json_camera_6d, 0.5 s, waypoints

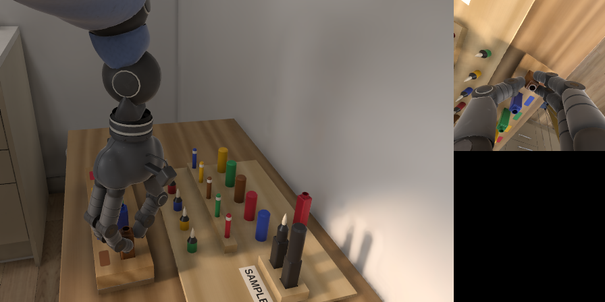R -159 133 642, -13 88 45, -65 27 -71, 15, tips 0 -19 177, 15 16 178, -15 19 179. Camera 517, 6 -88 -47
{"arm": {"position": [-0.159, 0.133, 0.642], "rotation": [0.753, 0.382, -0.536, -0.646, 0.272, -0.713], "gripper": 0.015, "thumb": [0.000, -0.019, 0.177], "index": [0.015, 0.016, 0.178], "middle": [-0.015, 0.019, 0.179]}}

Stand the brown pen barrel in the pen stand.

{"arm": {"position": [-0.156, 0.099, 0.624], "rotation": [0.747, 0.381, -0.544, -0.652, 0.263, -0.711], "gripper": 0.033, "thumb": [0.000, -0.028, 0.176], "index": [0.015, 0.027, 0.177], "middle": [-0.015, 0.028, 0.178]}}
